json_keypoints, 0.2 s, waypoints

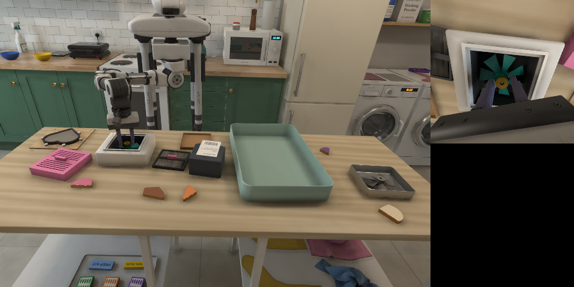R 747 -198 60, 0 0 -100, 17 -99 0, 34. Base. Camera 1665 -6 567, -85 16 -50, 16 99 3
{"arm": {"points": [747.3, -197.4, 180.2, 742.1, -171.3, 60.1, 751.4, -224.5, 60.2]}, "base": [0.0, 0.0, 0.000]}

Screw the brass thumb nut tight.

{"arm": {"points": [747.8, -197.1, 181.5, 745.5, -187.7, 61.5, 749.0, -207.5, 61.6]}}
